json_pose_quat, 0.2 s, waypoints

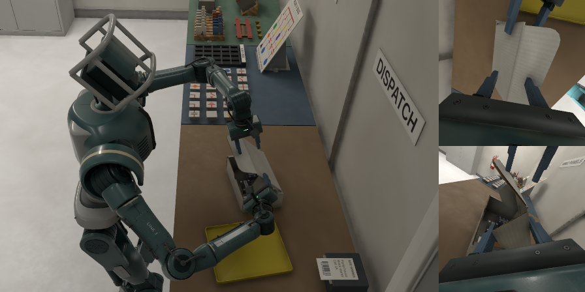R 515 -81 1026, 7 98 -16, 71 6 70, 65. L 490 9 1113, 22 3 -97, -97 -10 -22, 57. Base. Camera 241 -1133 2125, 10 75 -66, 99 -10 3
{"right": {"position": [0.515, -0.081, 1.026], "rotation": [0.224, -0.315, -0.694, -0.608], "gripper": 0.065}, "left": {"position": [0.490, 0.009, 1.113], "rotation": [0.085, -0.738, 0.665, -0.074], "gripper": 0.057}, "base": [0.000, 0.000, 0.000]}

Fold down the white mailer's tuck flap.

{"right": {"position": [0.516, -0.081, 1.028], "rotation": [0.225, -0.318, -0.695, -0.604], "gripper": 0.059}, "left": {"position": [0.488, 0.010, 1.084], "rotation": [0.085, -0.736, 0.668, -0.075], "gripper": 0.052}}
